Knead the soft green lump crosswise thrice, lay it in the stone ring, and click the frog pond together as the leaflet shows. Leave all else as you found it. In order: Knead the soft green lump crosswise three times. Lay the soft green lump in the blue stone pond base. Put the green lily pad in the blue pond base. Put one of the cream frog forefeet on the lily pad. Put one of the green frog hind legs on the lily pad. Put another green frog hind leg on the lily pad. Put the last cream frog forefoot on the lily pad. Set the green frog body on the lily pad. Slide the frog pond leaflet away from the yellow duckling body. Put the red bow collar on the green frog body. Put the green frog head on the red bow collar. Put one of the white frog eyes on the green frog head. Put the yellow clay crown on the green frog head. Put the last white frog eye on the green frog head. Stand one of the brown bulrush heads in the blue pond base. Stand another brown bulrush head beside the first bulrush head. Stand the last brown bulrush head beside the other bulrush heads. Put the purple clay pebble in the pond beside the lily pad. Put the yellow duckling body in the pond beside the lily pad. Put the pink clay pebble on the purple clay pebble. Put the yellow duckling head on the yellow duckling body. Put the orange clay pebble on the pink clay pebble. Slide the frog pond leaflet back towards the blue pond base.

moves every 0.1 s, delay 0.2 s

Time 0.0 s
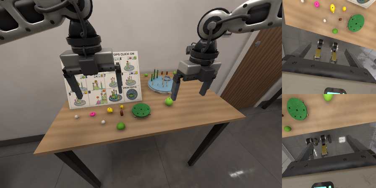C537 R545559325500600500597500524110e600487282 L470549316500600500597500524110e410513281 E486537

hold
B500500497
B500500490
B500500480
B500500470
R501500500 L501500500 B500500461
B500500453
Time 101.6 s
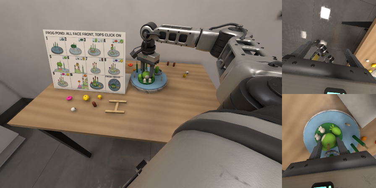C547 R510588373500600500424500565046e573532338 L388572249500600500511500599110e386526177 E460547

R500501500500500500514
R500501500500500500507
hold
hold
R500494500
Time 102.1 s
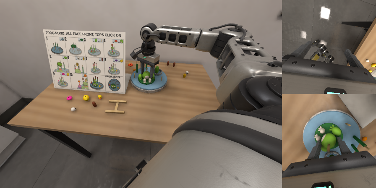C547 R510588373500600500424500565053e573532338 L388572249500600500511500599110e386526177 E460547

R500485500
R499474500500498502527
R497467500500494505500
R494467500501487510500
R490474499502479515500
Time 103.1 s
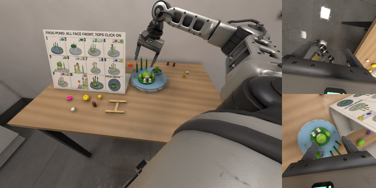C547 R504567373463593499409464520080e582530333 L388572249500600500511500599110e386526177 E460547

R487494499514476522500
R487494499516478522500
R488494499518479522500
R488494499520480522500
R489494499522482522500
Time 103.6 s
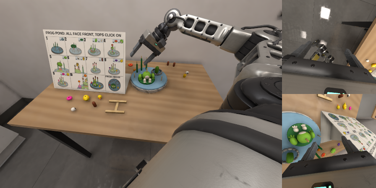C547 R496564372429570499434432468080e591532327 L388572249500600500511500599110e386526177 E460547

R489494499523484522500
R489494499524486522500
R491495500523489520500
R493497500521492517500
R494499499517494513500
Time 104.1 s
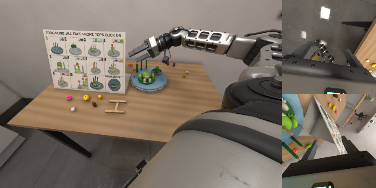C547 R491560372407537498477437426080e594533324 L388572249500600500511500599110e386526177 E460547

R495501499512496509500
R497502500507498506500
hold
hold
hold
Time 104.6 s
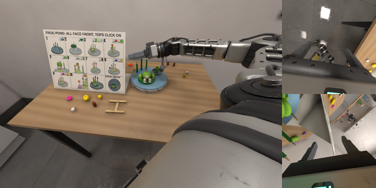C547 R489561372403523498490451414080e594535324 L388572249500600500511500599110e386526177 E460547

R493499499
R486499500
R479500500
R475500501500500500470e485503513
R476500501
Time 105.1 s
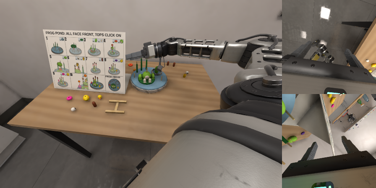C547 R483561372403523498490451414080e591536327 L388572249500600500511500599110e386526177 E460547

R480499501500500500460
R485500500500500500480
R490500500
R495500500
hold
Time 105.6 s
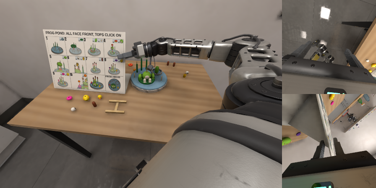C547 R473560372403523498491451414030e584538331 L388572249500600500511500599110e386526177 E460547

hold
R500500500500500500494
hold
R500500500500500500476
hold
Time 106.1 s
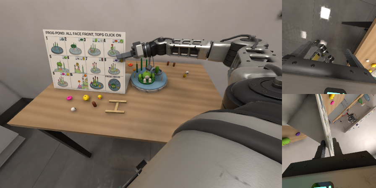C547 R473560372403523498491451414024e584538332 L388572249500600500511500599110e386526177 E460547

hold
hold
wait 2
R494500501
R487500501
R479500502
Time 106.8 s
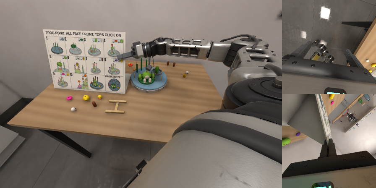C547 R472560372403523498490450414003e583538332 L388572249500600500511500599110e386526177 E460547

R472500503
R464500504
R459500504
R457500504
R457500505
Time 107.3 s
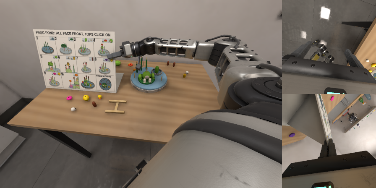C547 R455560374403523497491450414003e570540339 L388572249500600500511500599110e386526177 E460547

R457500505
R459500504
R466500503
R473500503
R481500502
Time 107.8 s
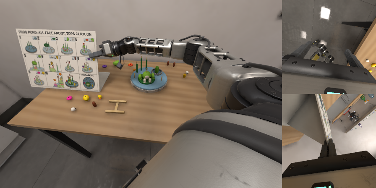C547 R433560376403523497491450414003e550541343 L388572249500600500511500599110e386526177 E460547

R487500501
R493500501
hold
hold
hold
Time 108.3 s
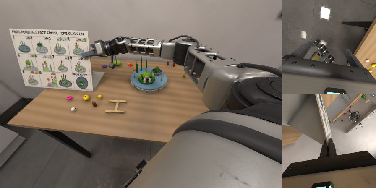C547 R427560377403523497491450414003e543542344 L388572249500600500511500599110e386526177 E460547

R500500500501500500540
R500500500501500500540
R500500500500501500540
R500500500500501500537
hold
hold
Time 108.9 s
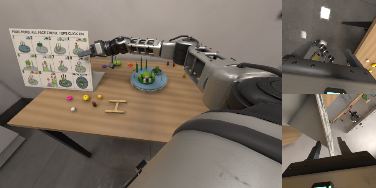C547 R427560377403523498490451414080e543542344 L388572249500600500511500599110e386526177 E460547

R504500500
R512500499
R521500498
R528500497
R528499497
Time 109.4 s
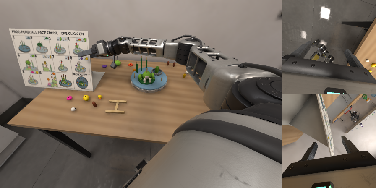C547 R432560377403523498490451413080e549541343 L388572249500600500511500599110e386526177 E460547

R524499497
R515500498
R506501499
hold
R500500500
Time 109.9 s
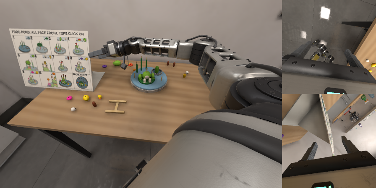C547 R442560375403523498490451413080e559541342 L388572249500600500511500599110e386526177 E460547

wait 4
R500500501
hold
hold
hold
R506494502500500498476
R514488504500500495500
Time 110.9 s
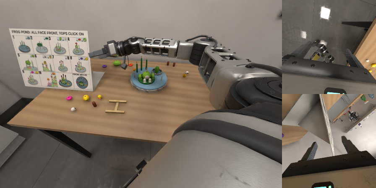C547 R442560376403523498490451413080e559541342 L388572249500600500511500599110e386526177 E460547

R526490507501500491500e516475498
R537498510501499486500
R547503513501499483500
R552506514500500481500
R554506515501500480500
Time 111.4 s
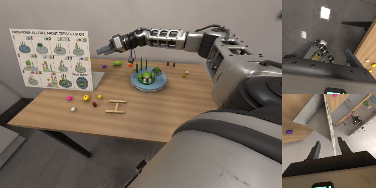C547 R456558379408539498483454413056e568530340 L388572249500600500511500599110e386526177 E460547

R555506515501499480500
R555506515501499480500
R555506515501499480500
R555507515501499480500
R556507515501500480500e504490497
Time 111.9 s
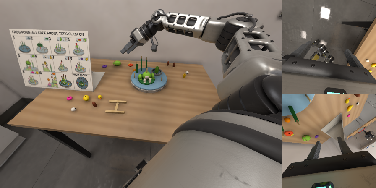C547 R486561387428569498468465412056e576525336 L388572249500600500511500599110e386526177 E460547

R556507515501500480500
R556507515501499480500
R556508515500499479500
R555508515500499479500
R555508515501498480500
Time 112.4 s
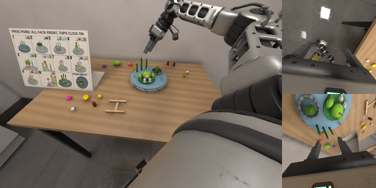C547 R517564395458591499458480412056e578521335 L388572249500600500510500599110e386526177 E460547

R555508515501499481500
R548507513501499483500
R538507510500499485500
R527507508500499489500
R518507506500499493500
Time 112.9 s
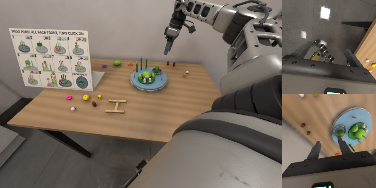C547 R545568403491600500454495411056e575520336 L388572249500600500511500599110e386526177 E460547

R509505503
hold
R500500500
hold
B501500501
B504500510
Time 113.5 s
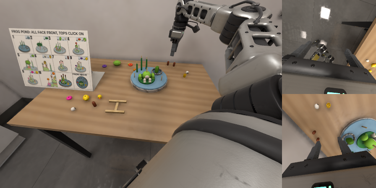C547 R552571405499600499455499411056e574520337 L388572249500600500511500599110e386526177 E460547

B509500526
R497499500 B514501544
L499501499 B518501556
R498500500 B520501561
B519501559
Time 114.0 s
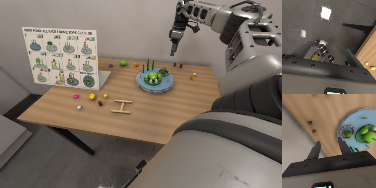C547 R551570405499600499455499411056e571520339 L388572249500600500510500599110e387526175 E460547

B517501551
B512500537
B506500520
R502500500501500500500 L501499501 B506500505
R503499499 B516500499
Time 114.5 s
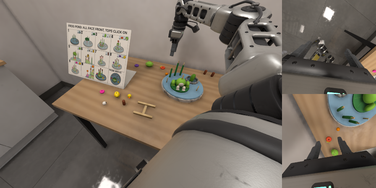C547 R552570405500600499455499411056e574520337 L388572248500600500511500599110e387526176 E461547

R501500501500500500500 B526500498
B526500499
B514500500
hold
R501499498
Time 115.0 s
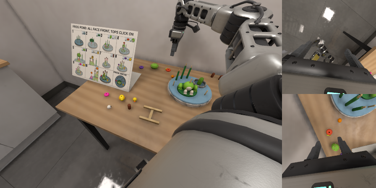C547 R552571405500600500455500411056e575520336 L388572249500600500511500599110e386526177 E461547

hold
hold
hold
R500510500
R499522499
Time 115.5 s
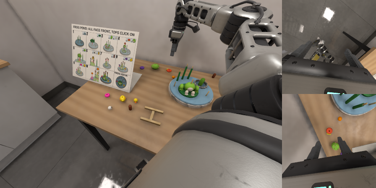C547 R552570405500600500455500411056e575520336 L388572249500600500511500599110e386526177 E460547

R499533499
R499536499
R499531500
R499522500
R499511500
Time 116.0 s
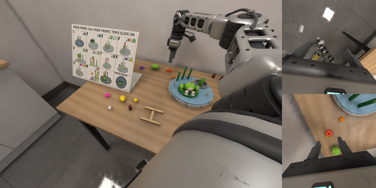C547 R551585404500600500455500411056e575525337 L388572249500600500511500599110e386526177 E460547

hold
hold
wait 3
R501500499
hold
hold
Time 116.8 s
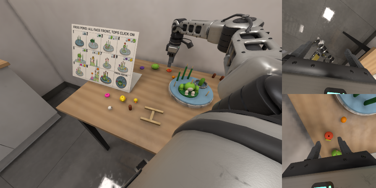C547 R551589404500600500455500411056e576526337 L388572249500600500511500599110e386526177 E460547

hold
R501505500500501499494
R501511500
R501517500
R500520501
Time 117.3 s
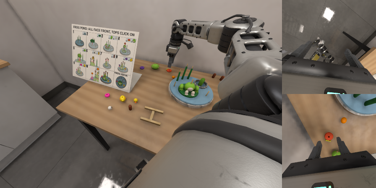C547 R552591404501600500454500411050e575527337 L388572249500600500511500599110e386526177 E460547

R500520500
R500517500
R500511500
R500507500
R500504500500501500500
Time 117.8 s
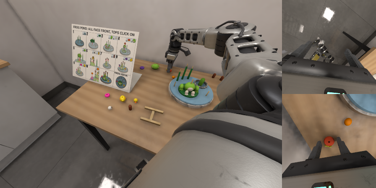C547 R552601404501600500454500411050e574530338 L388572249500600500511500599110e386526177 E460547

hold
hold
R500499500500500500474
hold
hold
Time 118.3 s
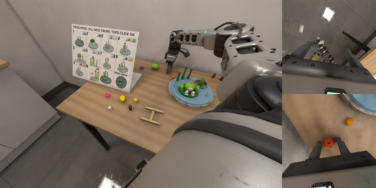C547 R552602404501600500454500411035e574530338 L388572249500600500511500599110e386526177 E460547

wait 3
R500490500
R500478499500499500500
R501467496500495500500
R502462491500490500500
R504464483500482500500
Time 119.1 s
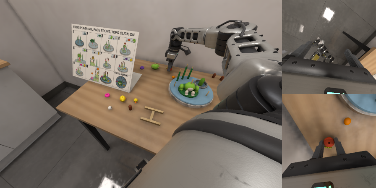C547 R552595404501600500455500411034e576528336 L388572249500600500511500599110e386526177 E460547

R505468477500474500500
R506472474499470500500
R506473474499470500500
R506474473499470500500
R506475473499469500500
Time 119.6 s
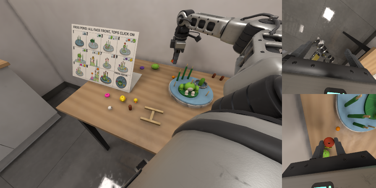C547 R554577393500600501496501400034e589526328 L388572249500600500511500599110e386526177 E460547

R506478473499469499500
R506481472499468499500
R507488471499467500500
R507495471499467500500
R506500471499467500500e514515483 Le499500500
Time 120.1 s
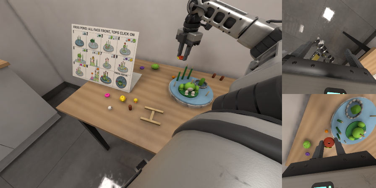C547 R558565378501600501553501415034e598530320 L388572249500600500511500599110e386526177 E460547

R506502470499467500500e513518482
R506505471499467500500
R507508471499467500500e514511478
R507509471500467500500e515506475
R506509472500467500500e515501474
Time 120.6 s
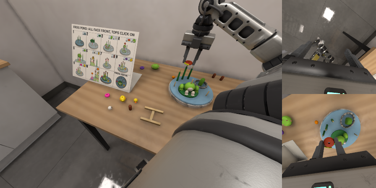C547 R561566362500600501593500463034e606539310 L388572249500600500511500599110e386526177 E460547

R505510476499472500500e512498478
R504511481499478500500e510495480
R503512486500485500500e507493484
R502512492500491500500e506493487
R501507496500496500500e503496493
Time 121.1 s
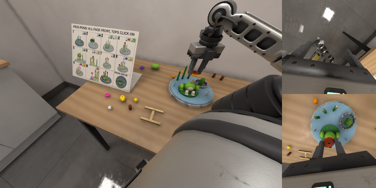C547 R564571349500600501599500514034e612537297 L388572249500600500510500599110e386526177 E460547

R500502499
hold
hold
hold
R500502501
R499504501499500499500
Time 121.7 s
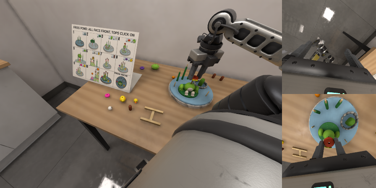C547 R564574347500600501598500519034e613536296 L388572249500600500511500599110e386526177 E460547

R499505500
R500505500500500500500
R500505500
R500505500
R500505500
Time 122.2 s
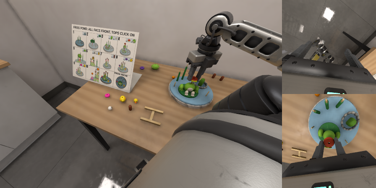C547 R564576348500600500598500519034e613536296 L388572249500600500511500599110e386526177 E460547

R500505500
hold
R500501500
hold
hold
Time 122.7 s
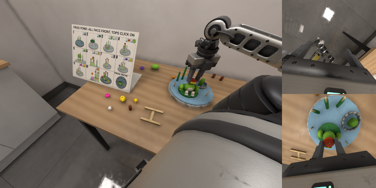C547 R564579348500600500598500519034e613536296 L388572249500600500511500599110e386526177 E460547

R500505500
R500510500
R500509500
R500506500
R500503500
hold
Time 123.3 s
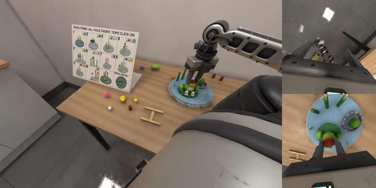C547 R564582348500600500598500519034e613536295 L388572249500600500511500599110e386526177 E460547

hold
R500500500500500500514
R500500500500500500507
hold
hold
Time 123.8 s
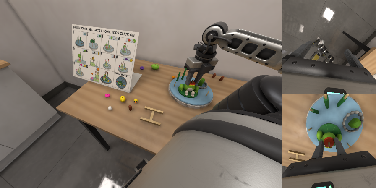C547 R564582348500600500598500519047e613536295 L388572249500600500511500599110e386526177 E460547

R500495501500501500500
R498486503500503500500
R494480510500507500525
R489480520500513500500
R484484529500519500500
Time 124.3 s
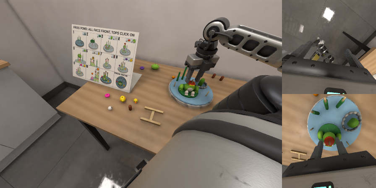C547 R563577350500600501599500514043e612535298 L388572249500600500511500599110e386526177 E460547

R480487534500523500500
R479489537500525500500
R479491538500525500500
R478496539500526500500
R478503539501526500500
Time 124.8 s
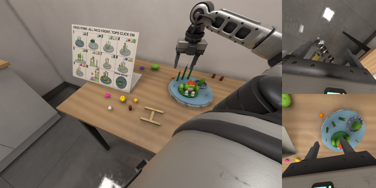C547 R553570368500600500596500471066e601531317 L388572249500600500511500599110e386526177 E460547

R479511538501525500500
R480516537501525500500
R480519537501525500500
R479519538501525500500e465498523 Le501500500
R479519538501524500500
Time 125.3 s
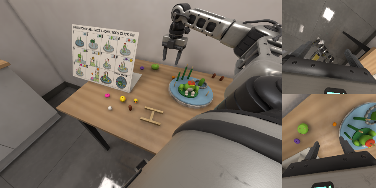C547 R541576389500600499571499430066e584530332 L388572249500600500511500599110e386526177 E460547

R480518538501524500500
R482519534501523500500
R485518529501519500500
R489515522501514500500
R492512515501510500500
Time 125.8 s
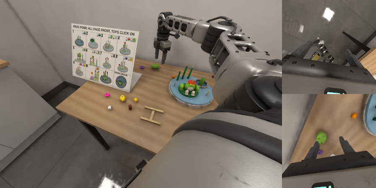C547 R531585407500600499535499406066e560530342 L388571249500600500511500599110e386525177 E460547

R496508509501506499500
R499504504
hold
hold
R500500501500507501494
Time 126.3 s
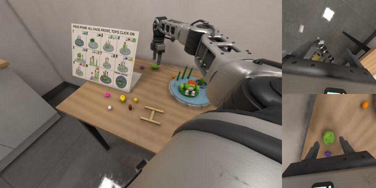C547 R528588412501600500525500403066e552532344 L388571249500600500511500599110e386525177 E460547

R499500501500515501500
R499500501501521500500
R500502501501524500500
R500511501500518500500
R500521500500509500500
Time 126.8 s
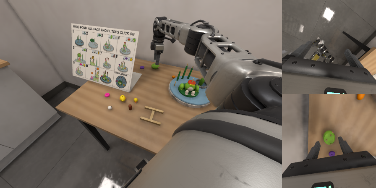C547 R528589412500600501496501400060e552532344 L388571249500600500511500599110e386525177 E460547

R499523500500504500500
R501518500
R500513500
R500508500
R500504500
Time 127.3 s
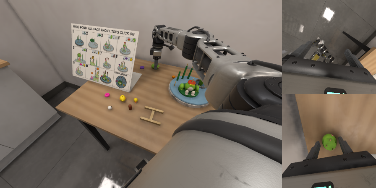C547 R528598412500600500487500401060e550536344 L388571249500600500511500599110e386525177 E460547

R500501500500499500474
hold
hold
hold
hold
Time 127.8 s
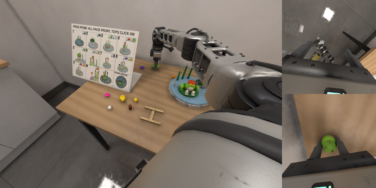C547 R528600412500600500488500401045e550537344 L388571249500600500511500599110e386525177 E460547

hold
R500490500
R500479499
R504468494
R508463487
R514467475
R519475466
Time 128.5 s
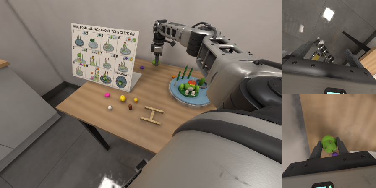C547 R530587409500600501488501401045e558531343 L388571249500600500511500599110e386525177 E460547

R523478460
R525477455499501501500
R526477452
R526477452499502500500
R526478452
